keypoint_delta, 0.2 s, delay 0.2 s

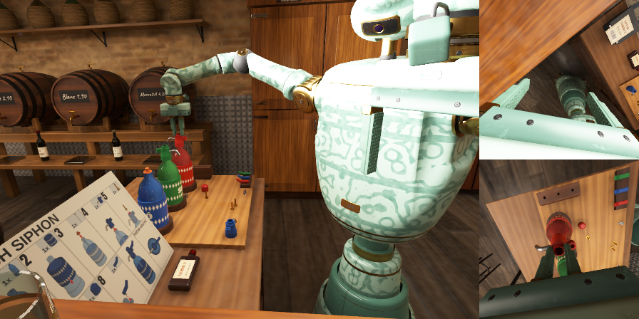R -265 260 1123, 0 100 0, 99 0 -11, 20. L 191 122 273, 0 100 0, -56 0 83, 110. Base. Camera 531, -1 33 95, 100 4 0

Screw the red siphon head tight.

R500502500529499513472499488 L500500500 B500500500
